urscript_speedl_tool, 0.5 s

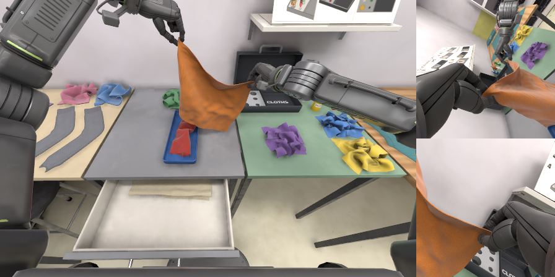R 144 262 477, -31 83 45, -6 -49 87, 0, tips 13 35 103, 15 45 104, 6 38 53, -9 36 47, -18 35 43. L -83 132 476, 23 90 38, -96 27 -5, 0, tips 12 -34 103, 15 -44 103, 5 -38 53, -8 -36 47, -18 -35 43. Base. Head 0 49. Camera 1267, 0 75 66, 100 0 0

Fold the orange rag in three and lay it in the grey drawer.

speedl(in_tool([0.012, 0.005, -0.087, 0.07, -0.32, -0.54]), a=5) # right
rq_move(255) # right
set_thumb([0.000, 0.000, 0.000]) # right
set_index([0.000, 0.000, 0.000]) # right
set_middle([0.000, 0.000, 0.000]) # right
set_ring([0.000, 0.000, 0.000]) # right
set_little([0.000, 0.000, 0.000]) # right
speedl(in_tool([0.047, 0.038, 0.021, -0.23, -0.23, 0.20]), a=5) # left
rq_move(255) # left
set_thumb([0.000, 0.000, 0.000]) # left
set_index([0.000, 0.000, 0.000]) # left
set_middle([0.000, 0.000, 0.000]) # left
set_ring([0.000, 0.000, 0.000]) # left
set_little([0.000, 0.000, 0.000]) # left
set_base([0.000, 0.000, 0.000])
set_head([0.00, 0.00])
